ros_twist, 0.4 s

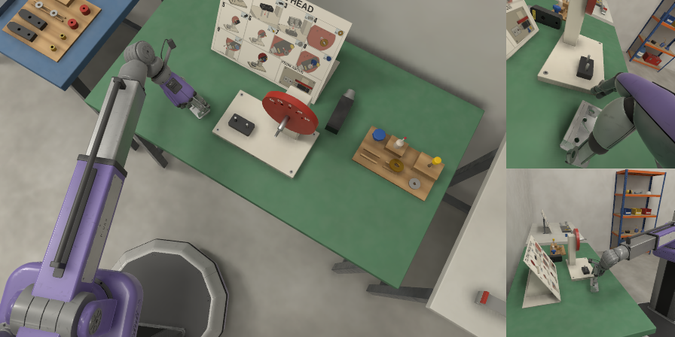R 720 -165 70, 21 -18 -96, -65 -76 0, 93, tips 15 -10 122, 24 104 119, 6 105 123, -9 32 78, -18 32 70. Base. Camera 181 -433 1201, 27 4 -96, 12 -99 -1

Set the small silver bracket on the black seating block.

twist: {linear: {x: 0.004, y: -0.004, z: -0.079}, angular: {x: 0.00, y: 0.00, z: 0.00}}
gripper: {position: 0.093}
thumb: {thumb_x: 0.000, thumb_y: 0.000, thumb_z: 0.000}
index: {index_x: 0.000, index_y: 0.000, index_z: 0.000}
middle: {middle_x: 0.000, middle_y: 0.000, middle_z: 0.000}
ring: {ring_x: 0.000, ring_y: 0.000, ring_z: 0.000}
little: {little_x: 0.000, little_y: 0.000, little_z: 0.000}
cmd_vel: {linear: {x: 0.000, y: 0.000}, angular: {z: 0.000}}
